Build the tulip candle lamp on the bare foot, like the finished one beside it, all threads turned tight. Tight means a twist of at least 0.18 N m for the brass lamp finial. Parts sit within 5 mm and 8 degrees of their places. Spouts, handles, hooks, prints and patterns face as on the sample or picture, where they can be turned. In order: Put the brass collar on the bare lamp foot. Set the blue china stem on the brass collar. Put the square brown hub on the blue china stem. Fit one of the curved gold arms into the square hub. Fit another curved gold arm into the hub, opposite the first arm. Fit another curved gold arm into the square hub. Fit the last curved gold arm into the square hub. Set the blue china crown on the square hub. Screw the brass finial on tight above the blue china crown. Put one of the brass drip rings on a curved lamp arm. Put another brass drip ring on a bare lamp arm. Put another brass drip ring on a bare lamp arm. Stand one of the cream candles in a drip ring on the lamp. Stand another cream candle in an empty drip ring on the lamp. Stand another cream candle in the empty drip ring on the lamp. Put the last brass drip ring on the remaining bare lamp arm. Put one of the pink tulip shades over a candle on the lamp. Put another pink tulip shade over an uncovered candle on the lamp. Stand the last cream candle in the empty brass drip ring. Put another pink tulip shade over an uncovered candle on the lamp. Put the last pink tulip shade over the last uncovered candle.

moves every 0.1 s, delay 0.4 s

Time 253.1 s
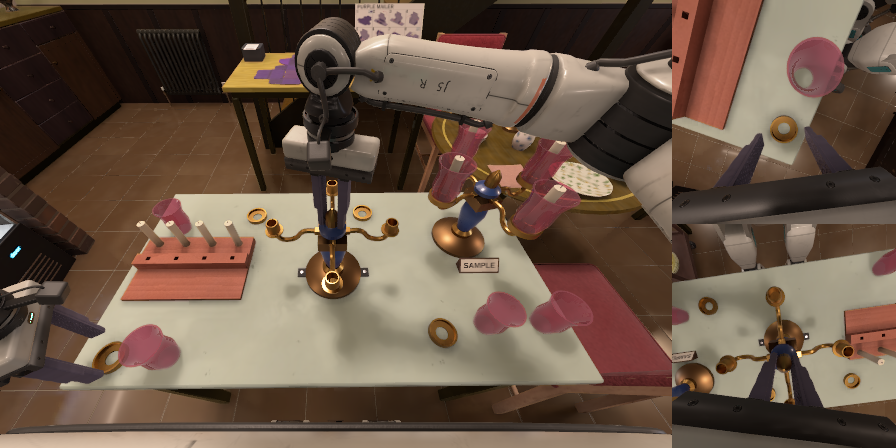C551 R498589325500600500407500537026e569526302 L386628276500600500550500414075e364535209 E500550

R500501500500554500500
R500501500500555500500
R500501500500555500500
R500501499500555500500e500494499
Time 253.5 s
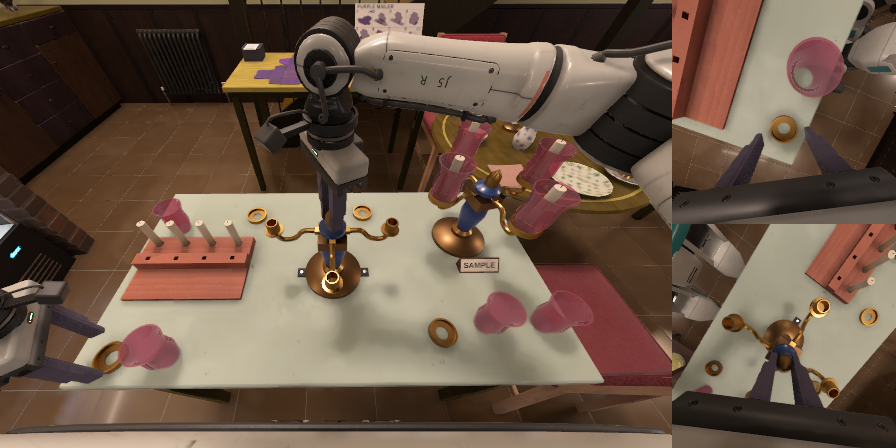C551 R498589325500600500464500593026e569525302 L386628276500600500550500414075e364535209 E500550

R500501499500555500500
R500501499500554500500
R500501499500554500500
R500501499500555500500
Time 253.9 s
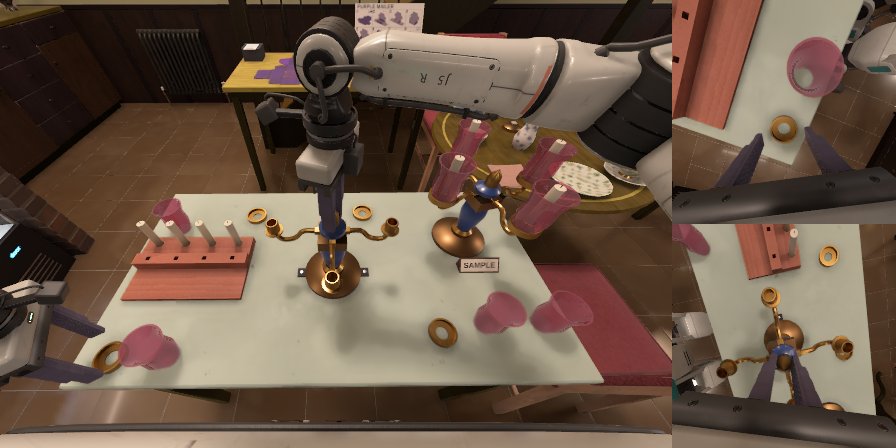C551 R498589325500600500543500590026e569523302 L386628276500600500550500414075e364535209 E500550

R500501499500555500500
R500501499500554500500
R500501499500554500500e500491498
R500501499500555500500
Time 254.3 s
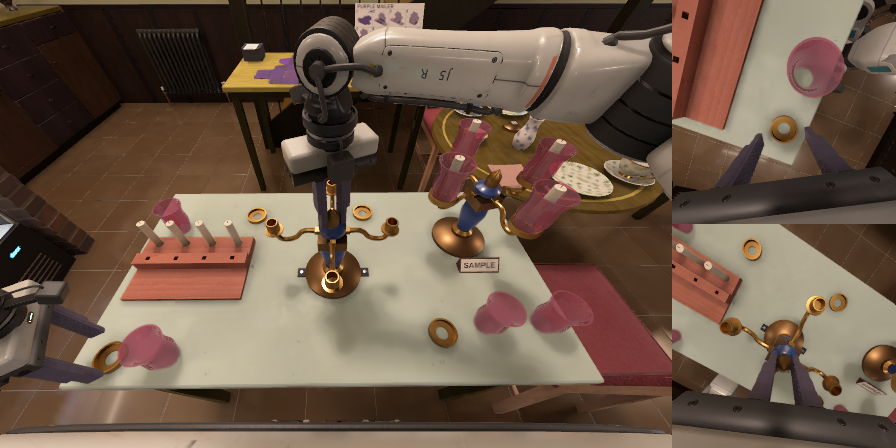C551 R498589325500600500595500530026e569521301 L386628276500600500550500414075e364535209 E500550

R500501499500551500514
R500501499500532500500
hold
hold
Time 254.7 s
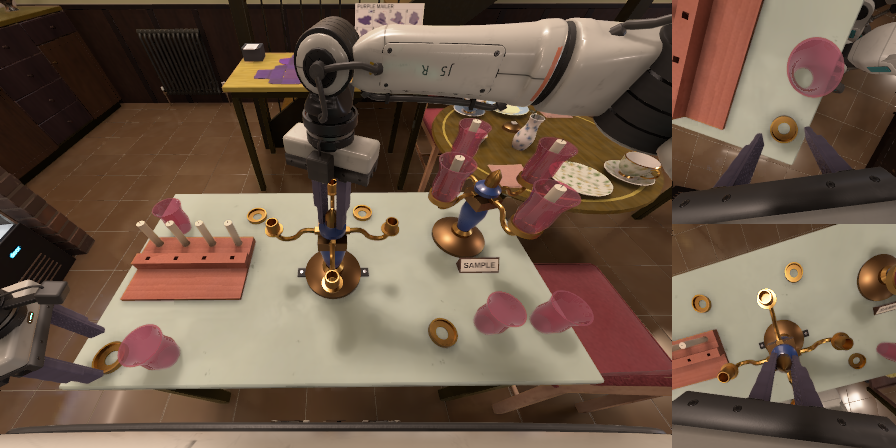C551 R498589325500600500587500451026e569518301 L386628276500600500550500414075e364535209 E500550

R500500501501500500500
hold
hold
hold
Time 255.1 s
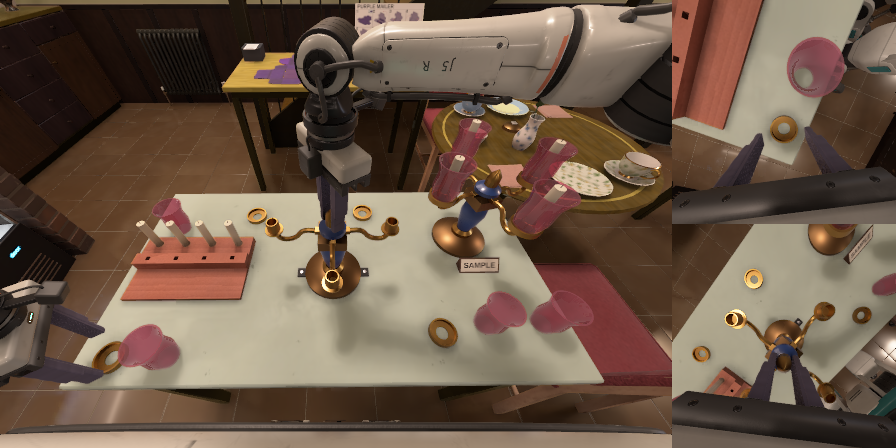C551 R498589324500600500554500416038e569516300 L386628276500600500550500414075e364535209 E500550

R499500500500478500500
R499500500500457500500
R500500500500449500500
R501500500500449500500
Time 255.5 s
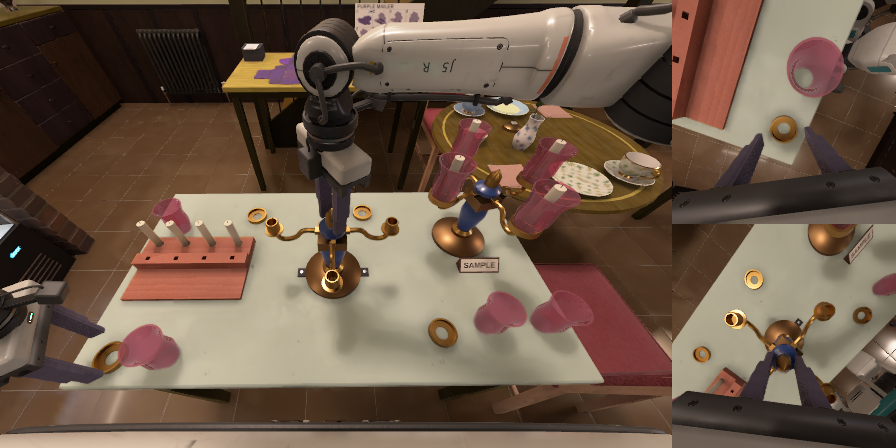C551 R498589325500600500553500415040e569516300 L386628276500600500550500414075e364535209 E500550

R500500499500449500500
R500500500500449500500
R500500500500449500500
R500500500500449500500
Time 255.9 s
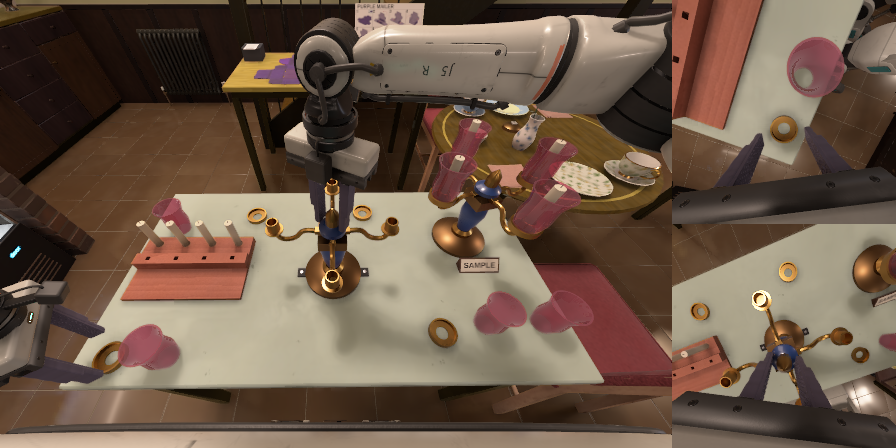C551 R498589325500600500592500461040e569518301 L386628276500600500550500414075e364535209 E500550

R500500500500449500500
R500500500500449500500
R500500500500448500500
R500500500500448500500
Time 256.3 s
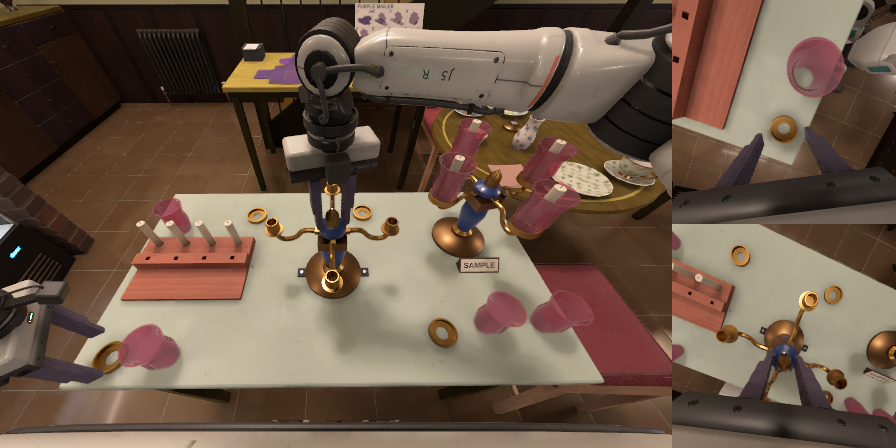C551 R498589324500600500593500536040e569521301 L386628276500600500550500414075e364535209 E500550

R500500500500449500500
R500500500500449500500
R500500500500449500500
R500500500500449500500
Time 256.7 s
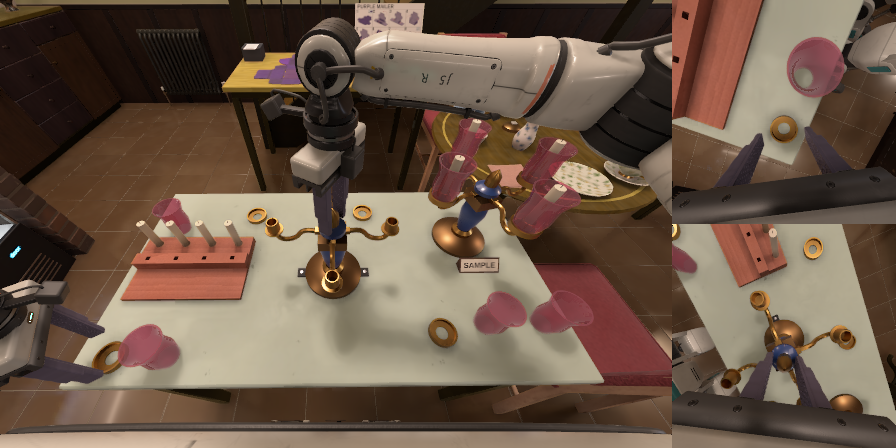C551 R498589325500600500542500591040e569523301 L386628276500600500550500414075e364535209 E500550

R500500500500449500500
R500501500500449500500
R500501500500449500500
R500500500500449500476e499499500
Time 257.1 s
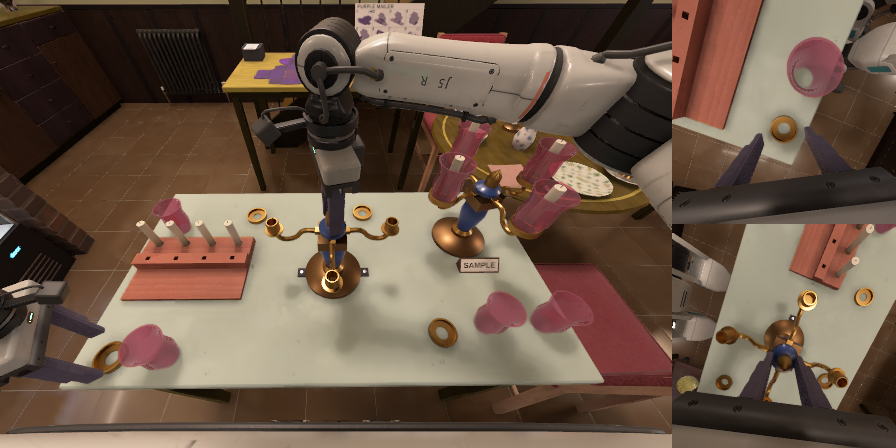C551 R498589325500600500467500594040e569525302 L386628276500600500550500414075e364535209 E500550

R500499500500448500500
R500499500501452500500
R500500500500470500500
hold
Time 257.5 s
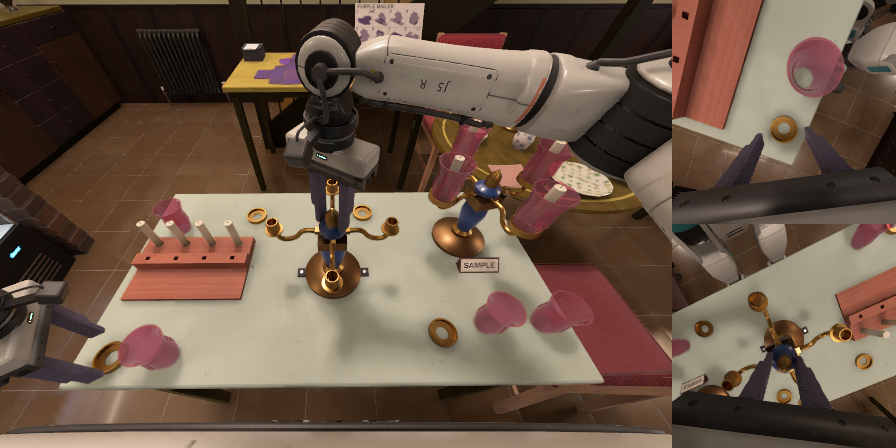C551 R498589325500600500411500545040e569527302 L386628276500600500550500414075e364535209 E500550

hold
R500500500500500500500
hold
hold
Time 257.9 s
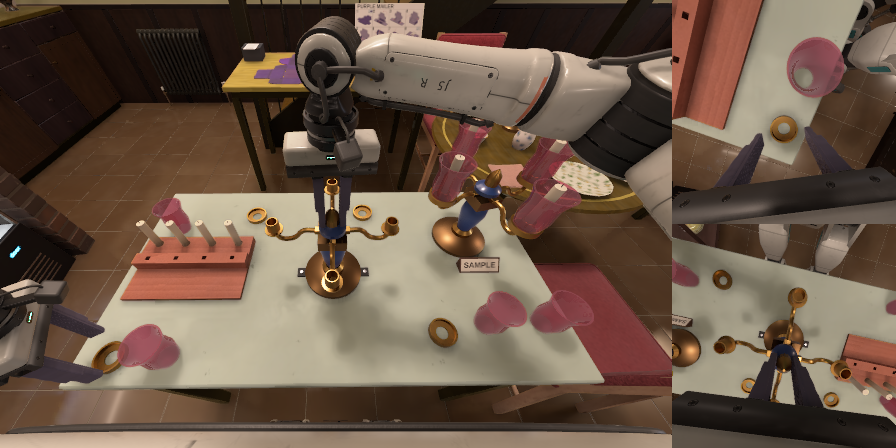C551 R498589325500600500400500491026e569527302 L386628276500600500550500414075e364535209 E500550

R500500500500521500500
R500500500500543500500
R500501500500551500500
R500501500500551500500
R500501500500551500500
R500501500500551500500
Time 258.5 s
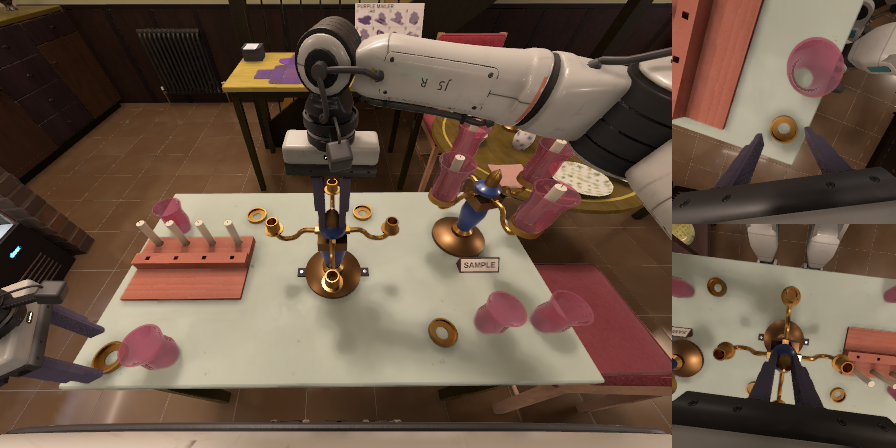C551 R498589325500600500401500512026e569527302 L386628276500600500550500414075e364535209 E500550

R500501500500552500500
R500501500500552500500
R500501500500551500500
R500501500500551500500e501494499
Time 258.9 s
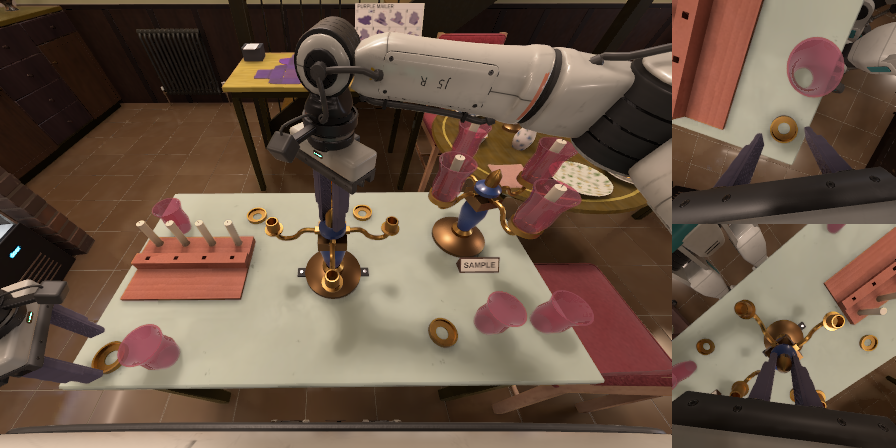C551 R498589325500600500437500577026e569526302 L386628276500600500550500414075e364535209 E500550

R500501500500552500500
R500501499500552500500
R500501499500552501500
R500501499500550501500
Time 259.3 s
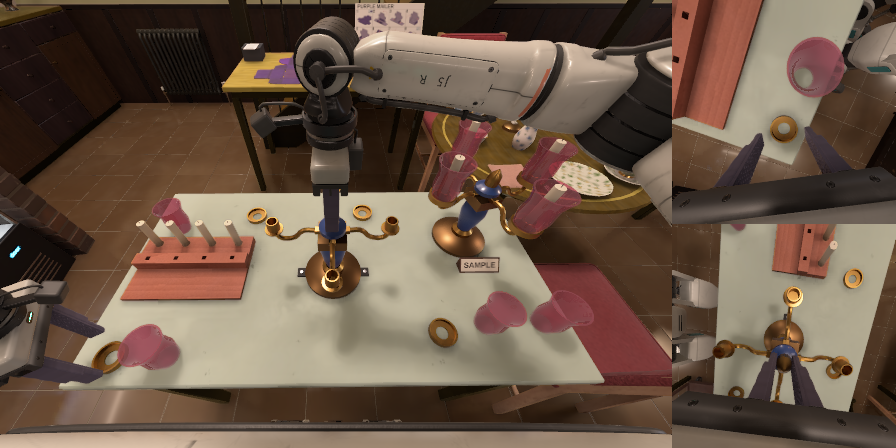C551 R498589325500600500508500600026e569525302 L386628276500600500550500414075e364535209 E500550

R500501499500539500500
R500501499499527500500
R500501500499521500500
R500501500500519500500
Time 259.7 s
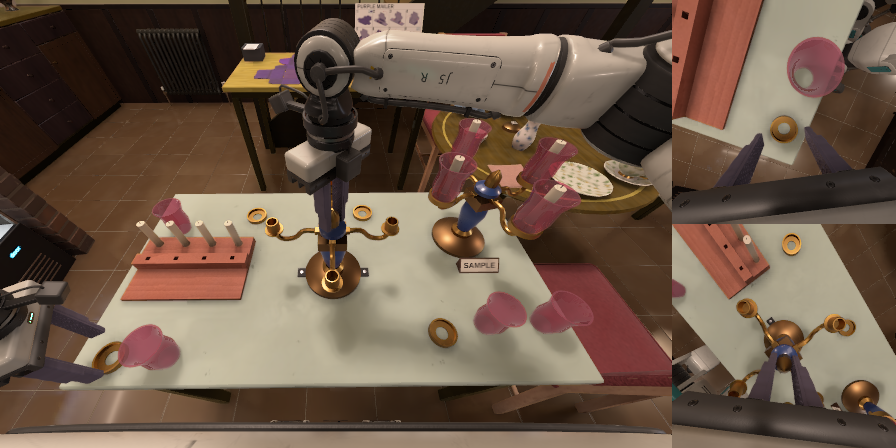C551 R498589325500600500574500567026e569523301 L386628276500600500550500414075e364535209 E500550

R500501500500519500500
R500501500500519500500
R500500500500519500500
R500500500500519500500
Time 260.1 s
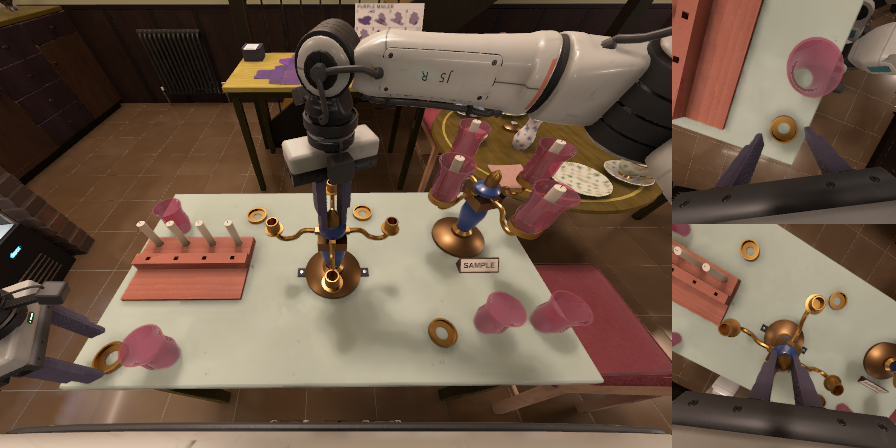C551 R498589325500600500594500534026e569522301 L386628276500600500550500414075e364535209 E500550

R500500500500495500500
hold
hold
hold
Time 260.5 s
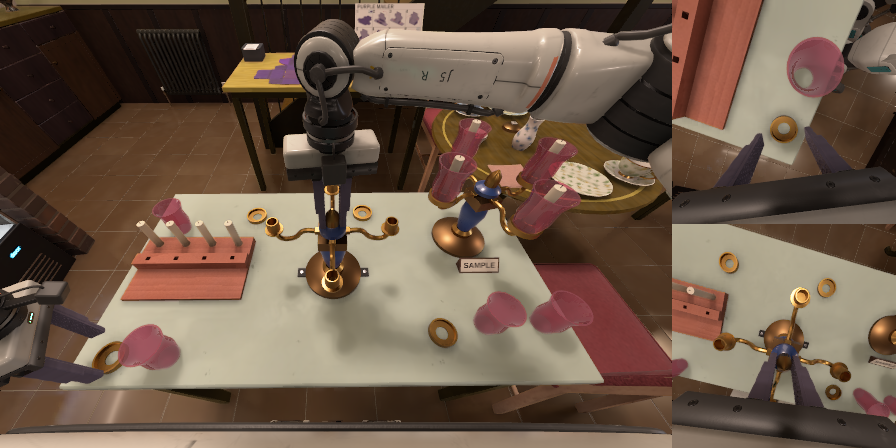C551 R498589324500600500599500513027e569521301 L386628276500600500550500414075e364535209 E500550

hold
R500500500500511500500
R500500500500525500500
R500500500500530500500
R500500500500526500513
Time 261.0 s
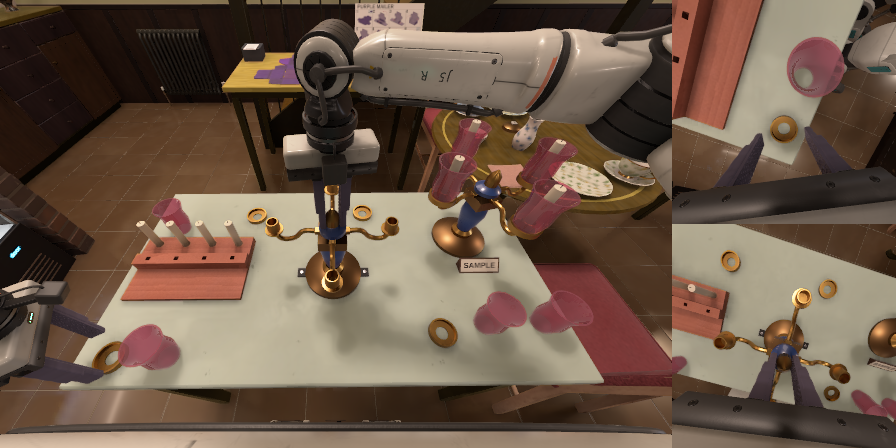C551 R498589325500600500599500516026e569521301 L386628276500600500550500414075e364535209 E500550

R500500500500515500500
hold
R500500501500503500500
hold
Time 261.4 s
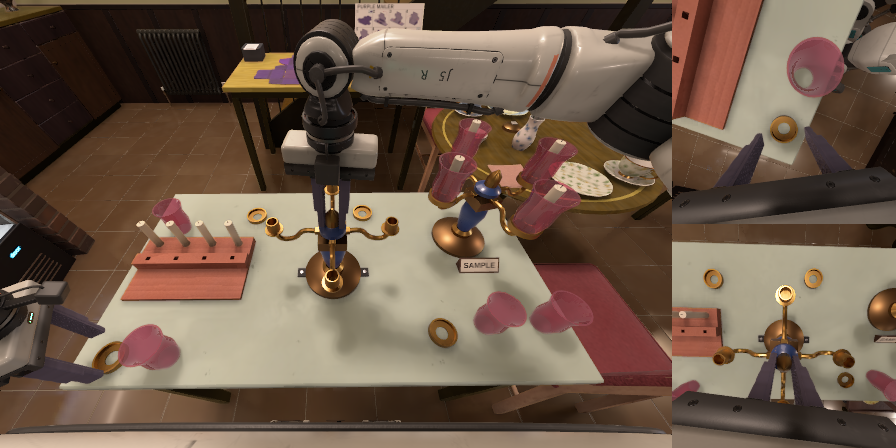C551 R498589324500600500599500485027e569521301 L386628276500600500550500414075e364535209 E500550

R500500500
hold
hold
R500491500 L500506500
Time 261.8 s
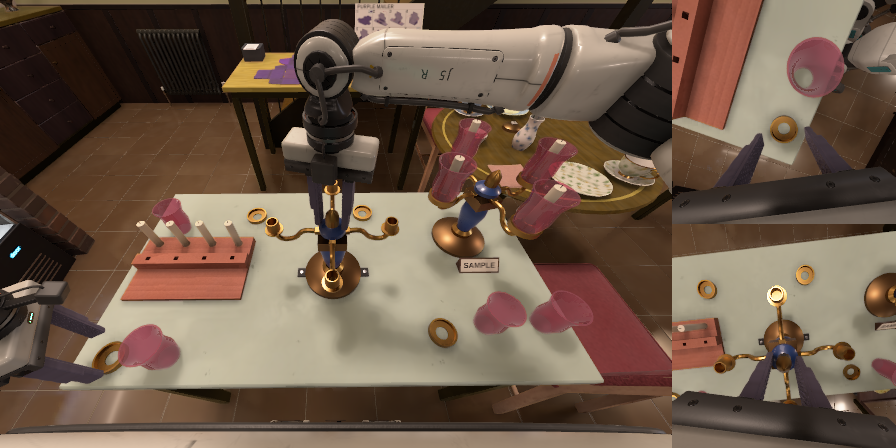C551 R498589325500600500597500476040e569520301 L386628276500600500550500414075e364535209 E500550

R500483500 L501513500
R500482500 L501517500
R500486500 L500518501
R500492500 L500515500
L500510500
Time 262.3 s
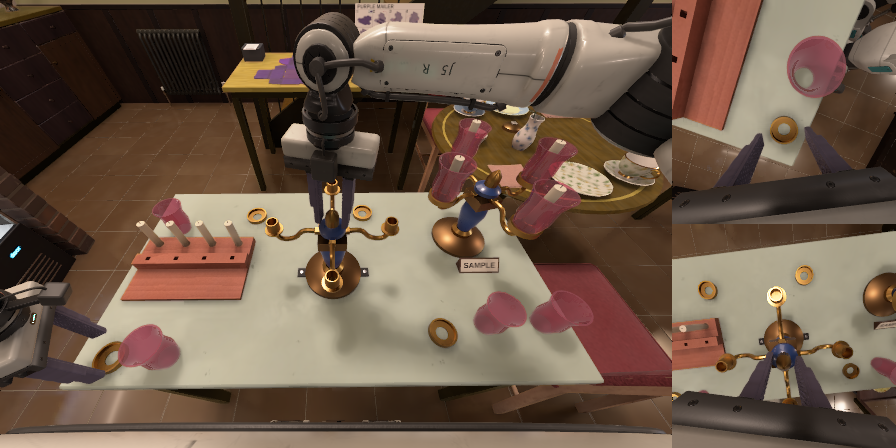C551 R498587324500600500597500475040e569520301 L386630276500600500550500414075e364535209 E500550

L500505500
hold
hold
L500500500500500500476
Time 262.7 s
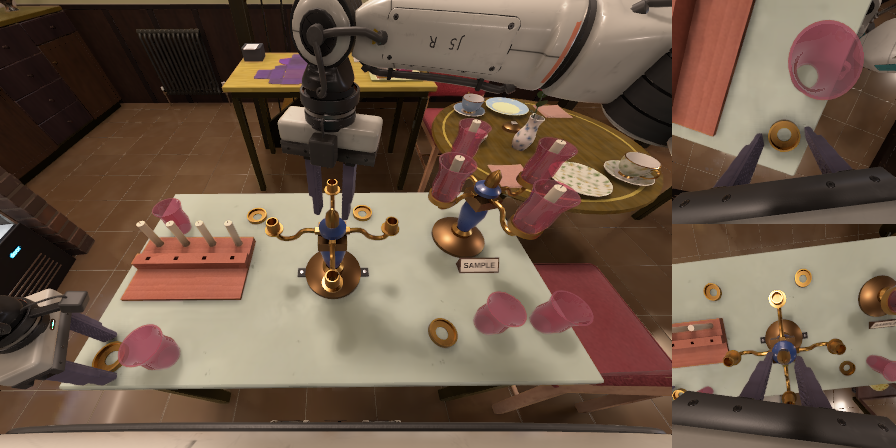C551 R498582324500600500597500475040e569517300 L387637276500600500550500414075e363535213 E500550

hold
hold
hold
hold
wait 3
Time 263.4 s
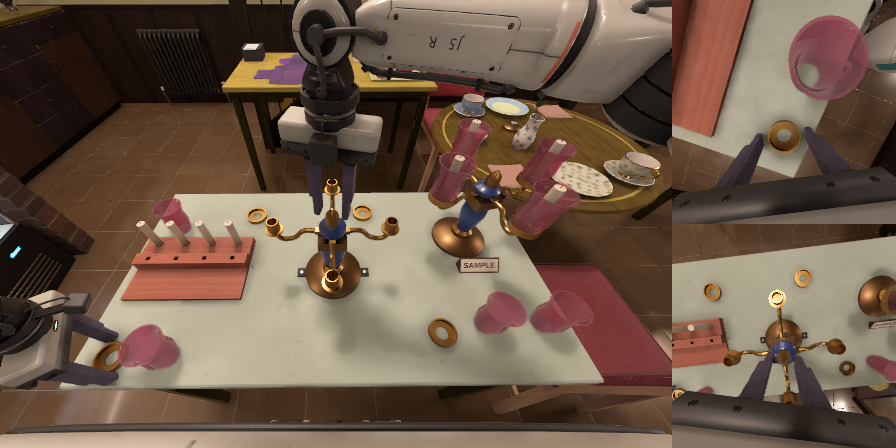C551 R498582324500600500597500475040e569517300 L386638276500600500550500414075e363535214 E500550

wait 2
R500491500501500500500 L500490500500499500500
R501482502 L501479500500498500500
R504478509502500499500 L507465501500496500500
R508482519503500499536 L514456503500493500500
R514492532504500499500 L520452505500491500500e502503497
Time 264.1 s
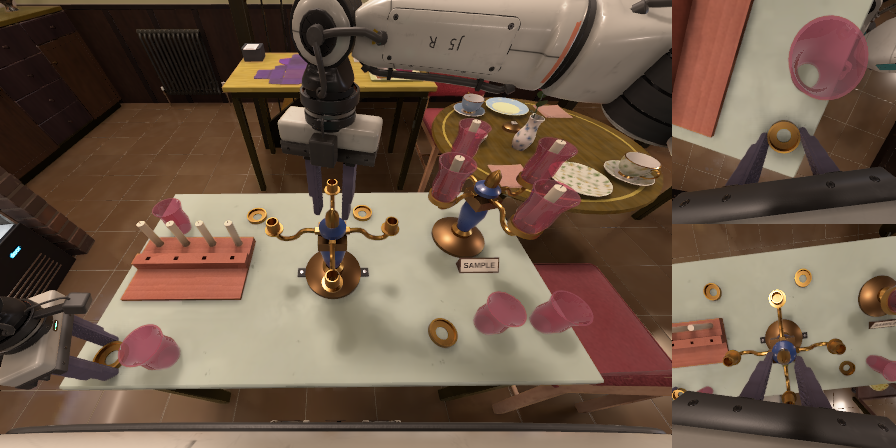C551 R498582324500600500597500475040e569517300 L387638276500600500550500414057e363535214 E500550

R519503543504500499500 L525453505499491500500e498505506
R521512548504500499500 L532459507499491500500e497504519
R520517547505499499500 L540466510499491500500
R519524544505499499500 L546474511500490500500
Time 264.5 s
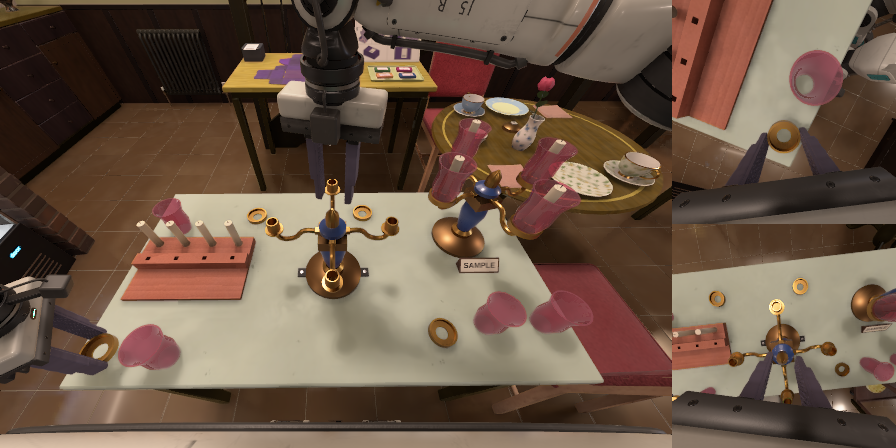C551 R500574329501600503597500476040e569513299 L390624277500600501556501417057e364535209 E500550

R517531540505500499500 L549480511500490499500
R515538535505500499500 L551484511500490499500
R513542530505500498500 L552485510500490499500
R510546526505500499500 L552485509500491499500
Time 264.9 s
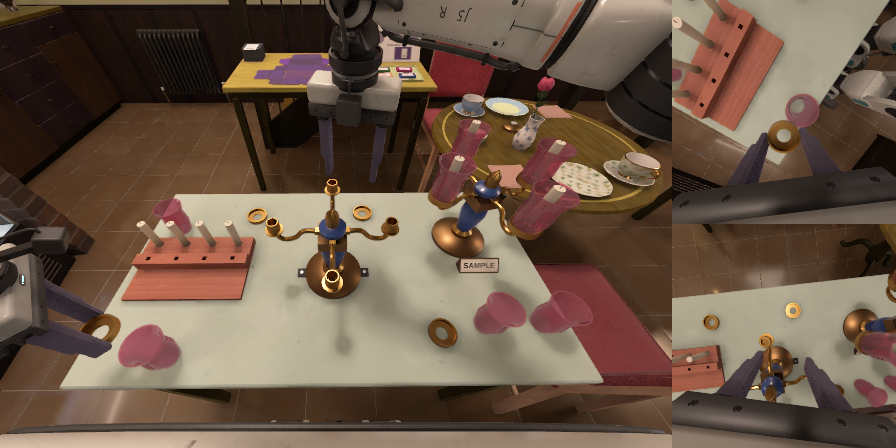C551 R508578348502600509597500476076e569516300 L403606280500600500567500425057e363536217 E500550

R508548522505500499500 L552485509500491499500
R508549520505500499500 L552486509500491499500e528486560
R508548519505499499500 L552486509500492499500
R507545516504500499500 L552485508500493499500
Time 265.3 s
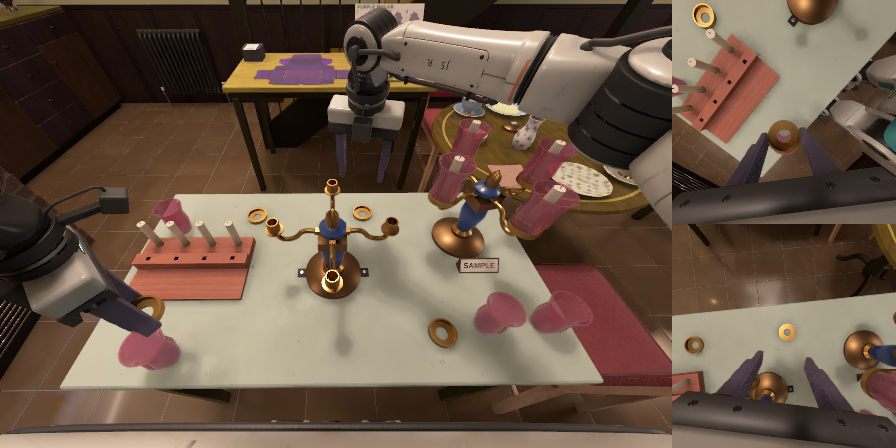C551 R514591362504599514597500476076e567525302 L422599284499600500576501435057e364534241 E500550

R505539512504500500500 L552485507500493499500
R502528507503500500500 L552485507500493499500
R500517502 L552485508500492499500e548482535
R499508501501500500500 L552485507500492500500
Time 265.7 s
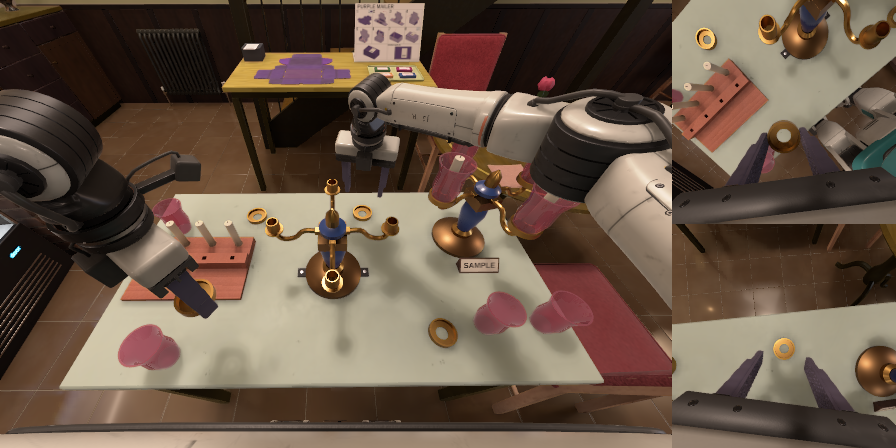C551 R519614373506598521597499476076e564536303 L448591288499600500584501447057e376528268 E500550

L551485507501492500500
L550486507501492499500
L546489507500493499500
L535500505500493499500
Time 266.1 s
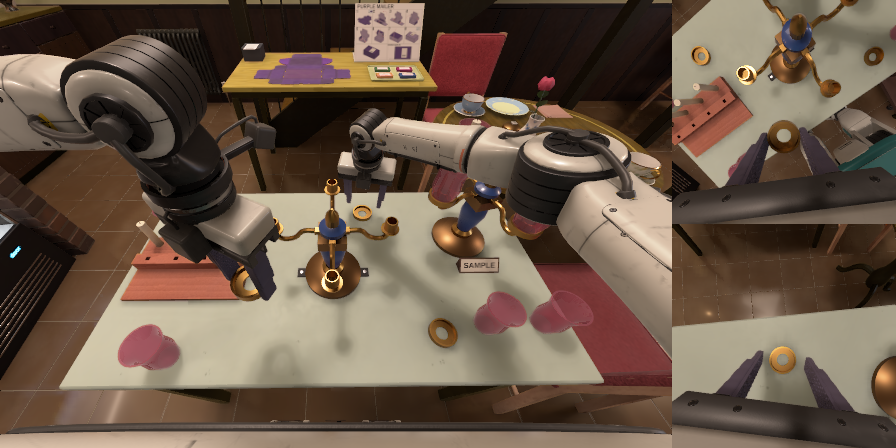C551 R520627376506597524597500476076e561544302 L470585292500600500590500456057e396521287 E500550

L522511503501494499500
R500500500 L509515502500496499500
L502513501500497499500
L500509500
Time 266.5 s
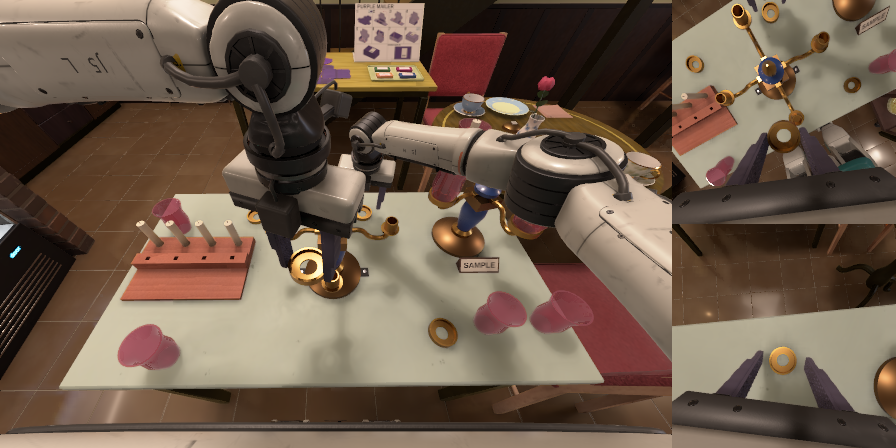C551 R520627376506597525597500476076e561544302 L492579295499600500595501467057e417515296 E500550

hold
hold
L500500500
hold
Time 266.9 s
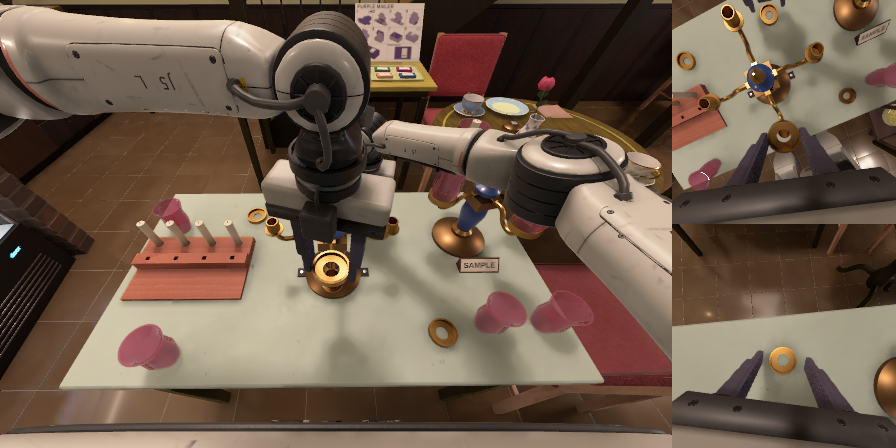C551 R520627376506597525597500476076e561544302 L498584296500600500597500474057e423517298 E500550

hold
L500501500
L501503500
L501505500
L501506500
L501506499
L500506499
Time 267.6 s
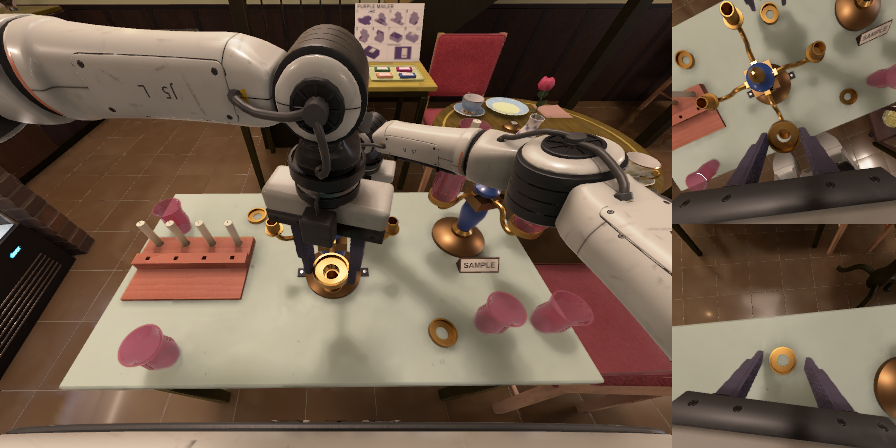C551 R520627376506597525597500476076e561544302 L498585296500600500597500475057e423518298 E500550

L500505500
L500505501
L500506501
L500506500
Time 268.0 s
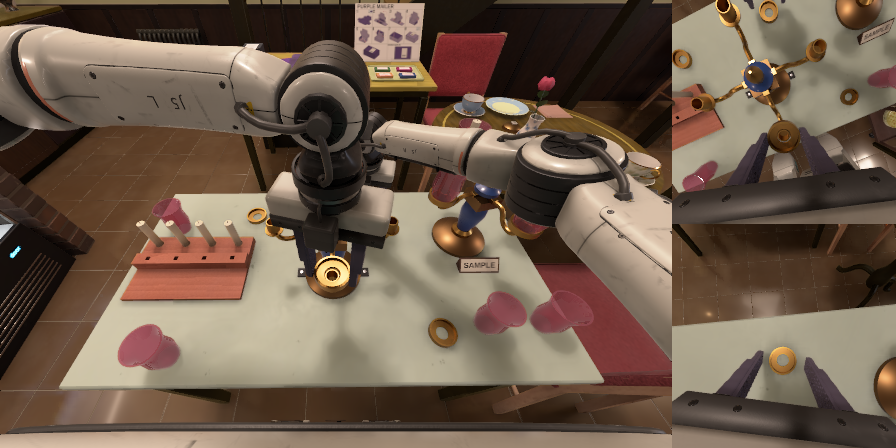C551 R520627376506597525597500476076e561544302 L498587296500600500597500475057e423519299 E500550

L500505499
L500505500
L500506500500500500514
L500504500
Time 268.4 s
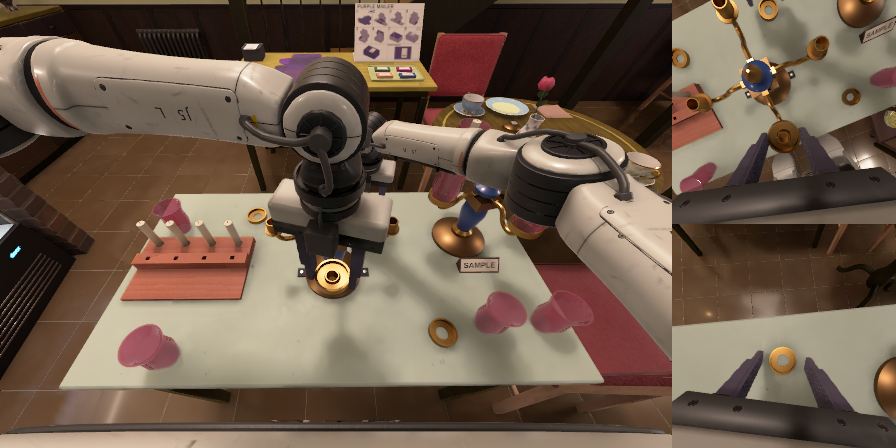C551 R520627376506597525597500476076e561544302 L498590296500600500597500475057e423520299 E500550

hold
hold
hold
hold
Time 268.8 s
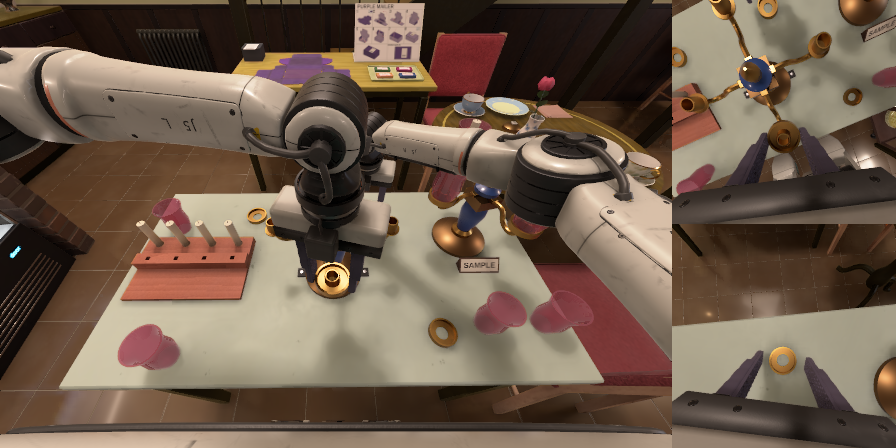C551 R520627376506597525597500476076e561544302 L498592296500600500597500475057e423521299 E500550

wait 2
R500506500 L500492500
R500512500 L500484500
R500517500 L500482501
R500519501 L500485500
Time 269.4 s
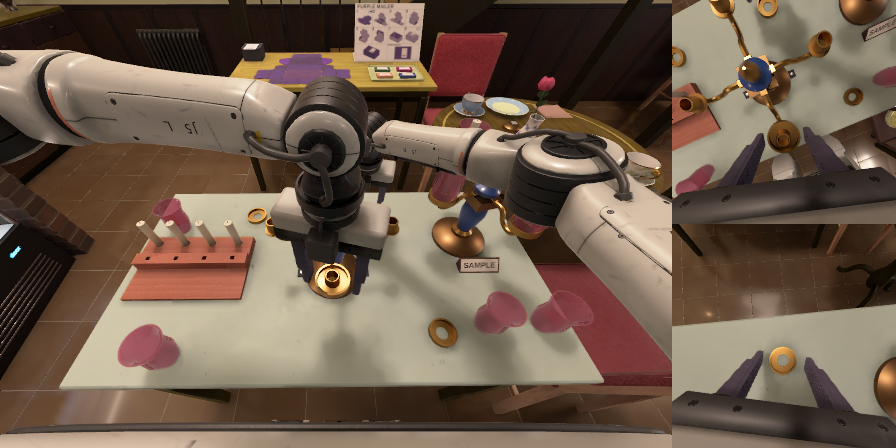C551 R520627376506597525597500476076e561544302 L498593296500600500597500474071e423522299 E500550

R500516500 L500492500
R500510500
L500500500
hold
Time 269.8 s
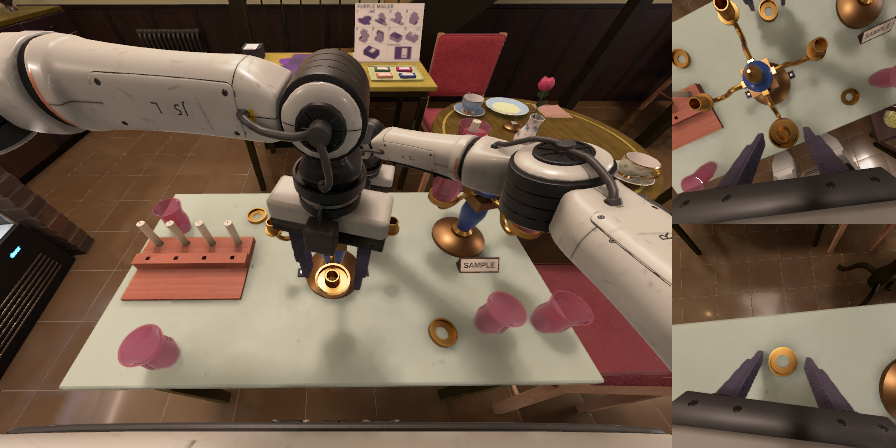C551 R520632376506597525597500476076e560547302 L498587296500600500597500475071e423519299 E500550

R500500500500500500476
hold
R500500500
hold
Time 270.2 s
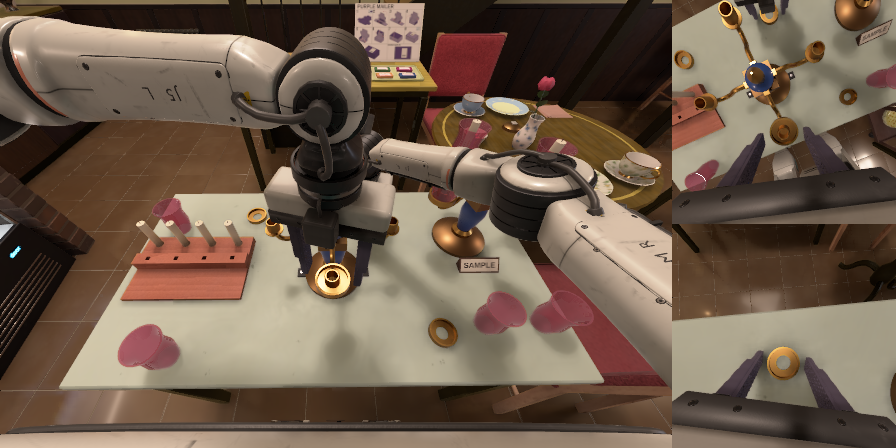C551 R520637376506597525597500476076e558550302 L498585296500600500597500475071e423518299 E500550

hold
hold
hold
R500500500500500500495
hold
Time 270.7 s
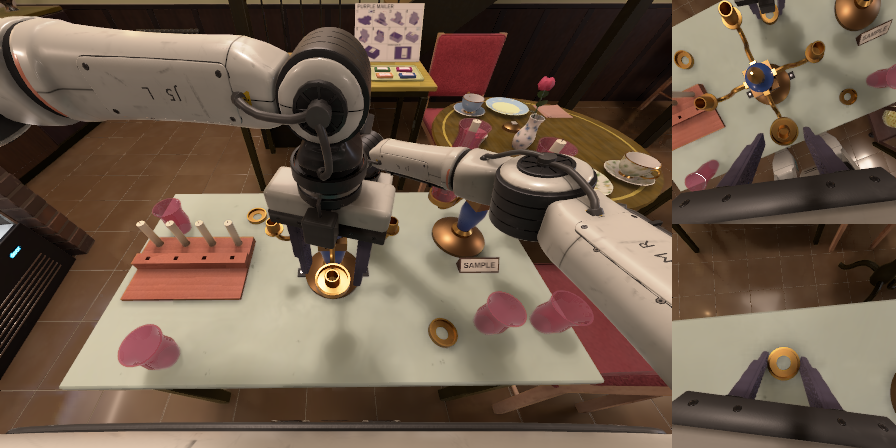C551 R520637376506597525597500476057e558550302 L498585296500600500597500475071e423518299 E500550

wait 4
L499493501500499500500
L497485504501498500505
L488482516501496500500
L478483529501495500500
L471484538502493499500
R500498500 L469487541502492500500
R500491500 L468496541502492500500
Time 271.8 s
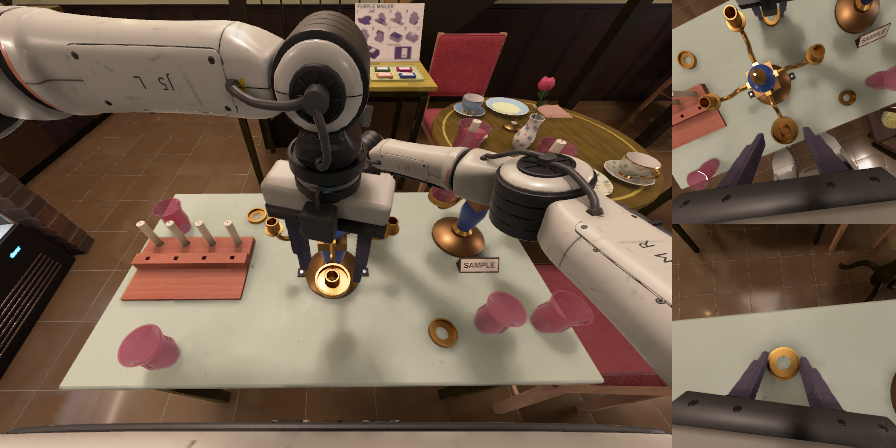C551 R520637376506597525597500476057e558550302 L498582296500600501597500476071e422516298 E500550

R500482501500499500500 L468507541503491500500
R500468500500497500500 L469516541503492500500
R499457499500496500500 L471522539502493501500e487509496
R497451497500495500500 L472527537502494501500
